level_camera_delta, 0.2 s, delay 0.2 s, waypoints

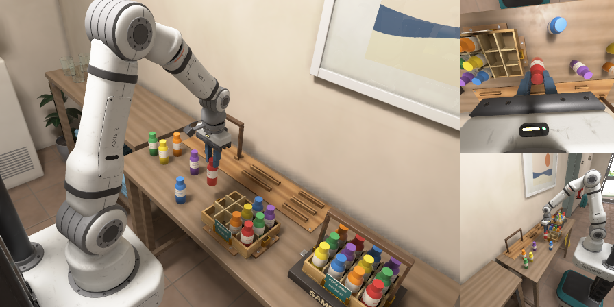R -20 634 844, 0 100 1, -70 -1 72, 24. Base. Camera 793, 3 58 81, 100 -6 0

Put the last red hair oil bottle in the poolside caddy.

R584490446499500500494
